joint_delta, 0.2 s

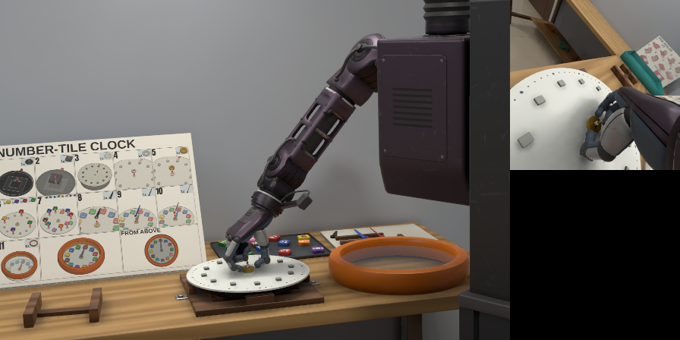R joints 98 16 -145 85 -1 13 94, 501 -3 820, -1 0 -100, 24 97 0, 15, tips 14 20 90, 15 59 92, 6 37 62, -8 34 55, -18 33 50. Torso joints 666. Base. Camera -662 994 1276, 74 -65 -17, -67 -74 -4

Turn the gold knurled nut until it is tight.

R506501494525517449519493t500505500i500495500m500500499r500500500l500500499
